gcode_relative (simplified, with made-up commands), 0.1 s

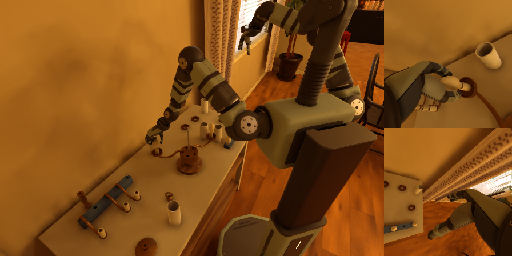R 555 -13 1331, 0 0 -100, 100 0 0, 81, tips 13 -11 103, 20 89 104, 5 90 105, -9 34 55. L 379 517 968, -2 0 -100, -25 -97 1, 39, tips 13 -13 104, 20 -65 106, 6 -65 105, -8 -34 55. Base. Camera -432 515 1642, 78 -18 -60, -25 -97 -2

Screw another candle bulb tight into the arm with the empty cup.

T2 G91 G1 X0.2 Y0.0 Z0.4 A0.0 B-0.1 C11.8 S39.1
